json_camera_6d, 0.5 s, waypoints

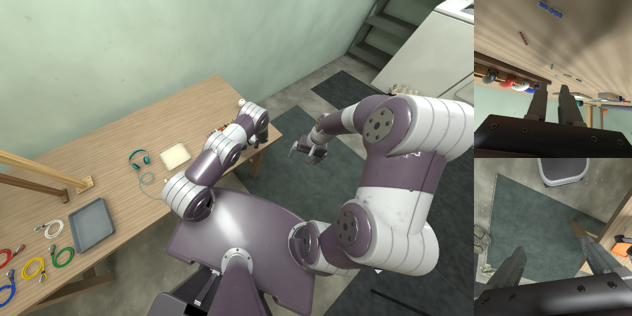R 287 -1 689, 0 46 89, -94 -30 16, 94. L -42 -79 948, -75 14 64, -24 85 -46, 22. Camera 854, 0 -46 -89
{"right": {"position": [0.287, -0.001, 0.689], "rotation": [-0.337, 0.836, -0.432, -0.941, -0.299, 0.156], "gripper": 0.094}, "left": {"position": [-0.042, -0.079, 0.948], "rotation": [0.616, 0.501, 0.607, -0.237, 0.854, -0.464], "gripper": 0.022}}

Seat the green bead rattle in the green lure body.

{"right": {"position": [0.287, 0.000, 0.689], "rotation": [-0.337, 0.836, -0.434, -0.941, -0.298, 0.158], "gripper": 0.094}, "left": {"position": [-0.038, -0.079, 0.956], "rotation": [0.634, 0.458, 0.623, -0.198, 0.875, -0.442], "gripper": 0.022}}
